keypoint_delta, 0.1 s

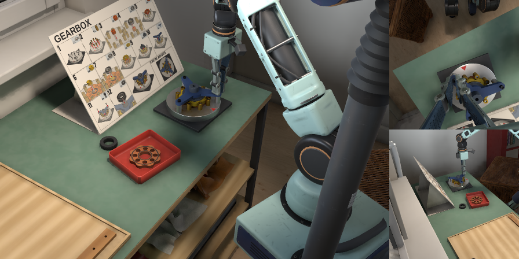R 101 814 1198, -1 100 0, -68 -1 -74, 8. Base. Camera 903, 2 63 77, 100 -4 0

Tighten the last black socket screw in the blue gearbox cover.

R500500500494500494506500506 B500500500
